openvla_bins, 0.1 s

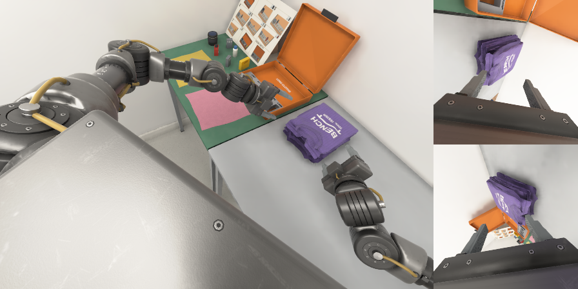R 377 44 598, 30 -46 83, -48 68 55, 80. L 236 -138 706, 85 21 48, 48 -69 -54, 80. Base. Camera 715, 0 -52 -86

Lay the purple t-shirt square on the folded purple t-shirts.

128 127 121 127 122 128 186 126 125 123 125 125 131 185 128 128 128
